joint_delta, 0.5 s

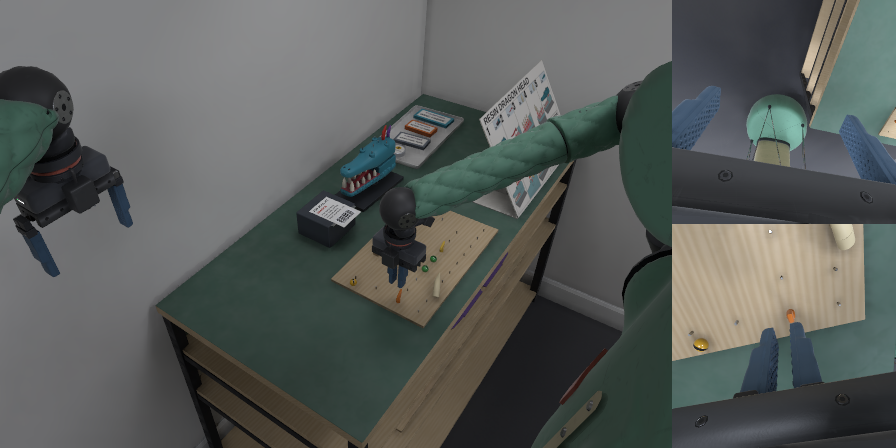R joints 57 72 -84 118 68 -72 -39, 590 -414 77, 0 0 -100, -100 3 0, 13. L joints 101 37 -88 100 100 -97 63, 783 116 498, 0 0 -100, 0 -100 0, 110. Torso joints 769. Base. Camera 153 374 1007, 46 -60 -65, -81 -58 -4

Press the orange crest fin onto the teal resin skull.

R487492495500484510512500 L500500500500500500500500 B500500500
